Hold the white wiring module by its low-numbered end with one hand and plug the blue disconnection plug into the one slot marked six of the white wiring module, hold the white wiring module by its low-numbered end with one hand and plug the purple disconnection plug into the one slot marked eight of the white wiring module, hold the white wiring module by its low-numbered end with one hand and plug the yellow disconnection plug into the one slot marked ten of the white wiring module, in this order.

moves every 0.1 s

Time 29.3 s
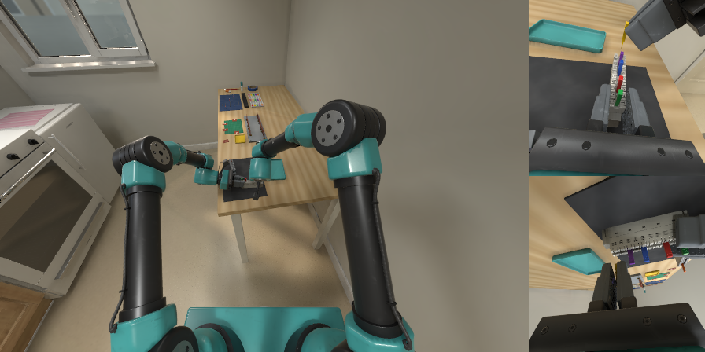C545 R496660405496581558400499495006 L476669408596526507507500400020

R498502499499496498500
hold
hold
hold
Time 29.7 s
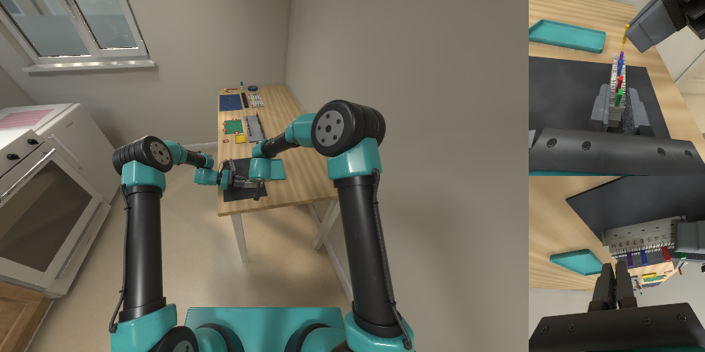C545 R496660405495582558400499493006 L476669408596526507507500400020

R500504500501501499500
R500508501502501499500
R500509500
R501507500
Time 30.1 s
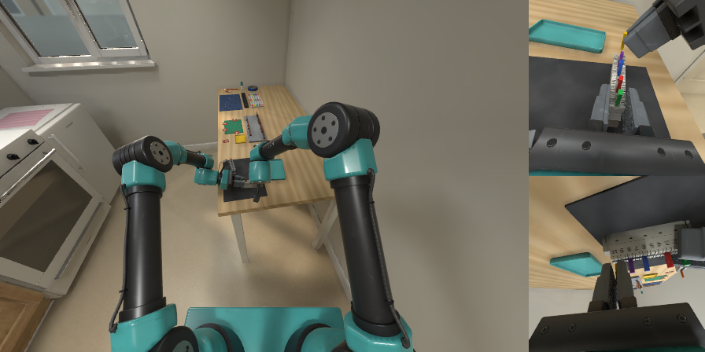C545 R496663405496580559400500494006 L476669408596526507507500400020

R500505500
hold
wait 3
R500501500
R500503500
